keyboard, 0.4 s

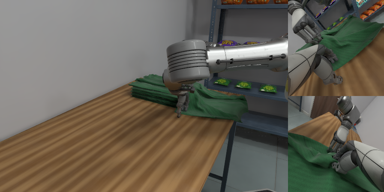R 240 387 1106, -3 100 -3, -63 -4 -77, 0, tips 18 45 132, 25 61 135, 6 61 135, -11 56 132. L 185 458 978, 2 100 4, -45 4 -89, 57, tips 13 -14 134, 25 -87 135, 6 -87 135, -11 -88 131. Base. Camera 475, 0 36 93, 100 0 0

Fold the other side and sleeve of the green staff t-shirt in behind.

L> f1 x5 thumb 0 -4 -1 index 0 3 0 middle 0 2 0 ring 0 4 0
